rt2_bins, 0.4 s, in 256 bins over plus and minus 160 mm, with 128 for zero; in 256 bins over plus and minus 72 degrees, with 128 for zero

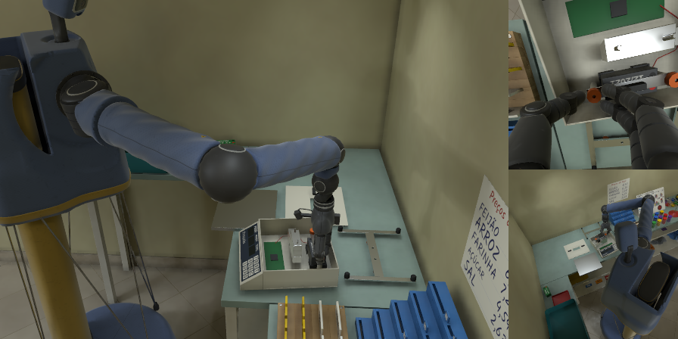R 624 -602 89, 1 0 -100, 64 77 1, 24, tips 0 -24 176, 15 22 178, -15 23 178. Base. Camera -79 -1553 1048, 39 78 -49, 89 -45 -1

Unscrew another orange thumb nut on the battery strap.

0 128 128 126 128 128 96 214 128 128 128 128 128 128 128 128 128 128 128 128
